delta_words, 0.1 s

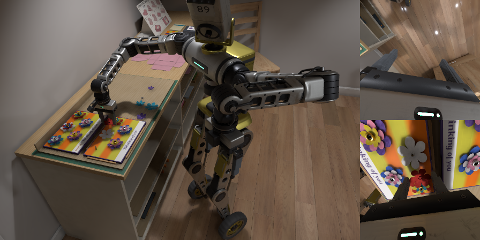R -403 875 1084, 0 100 0, -96 0 27, 55. L 96 600 554, 0 100 0, 52 0 -86, 110. Base. Camera 949, -3 63 77, 100 4 0

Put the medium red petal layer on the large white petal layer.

R right 2 near 19 cw 1 close 1 L right 0 B500500500
